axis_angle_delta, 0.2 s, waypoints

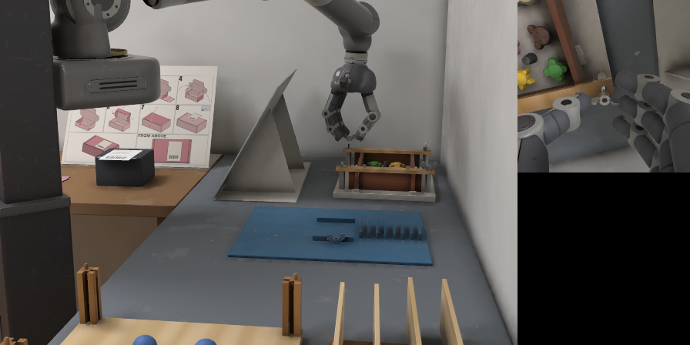R 799 132 113, -2 5 -100, -50 86 6, 30, tips 0 -27 175, 30 22 178, 0 27 178, -30 23 178. Base. Camera -451 -1319 453, 54 81 -23, 83 -55 -1

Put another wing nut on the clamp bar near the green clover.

position: -0.1 -0.1 -0.7; rotation: 0.31 0.90 -0.30 0.3; gripper: 1.6; thumb: 0.0 0.2 0.0; index: 0.0 0.0 0.0; middle: 0.0 -0.3 -0.1; ring: 0.0 0.0 0.0
base: 0.0 0.0 0.0
